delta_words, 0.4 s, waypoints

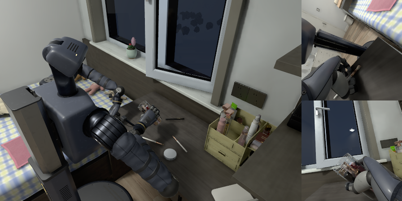R -12 741 952, 6 35 93, 74 -64 19, 36, tips 15 21 125, 20 81 127, 4 63 125, -13 75 121, -28 82 109. L -228 882 980, 30 91 -28, 68 0 73, 10, tips 18 -29 106, 18 -65 107, 6 -43 74, -10 -41 66, -21 -39 59. Base. Camera 880, 0 57 82, 100 0 0

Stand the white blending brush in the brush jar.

R right 0 tipaway 0 close 15t499532492i500490500m500490497r500504501l500493501 L left 1 down 1 tipaway 0 close 6t500496500i501505501m500500500l500500500 B500500500
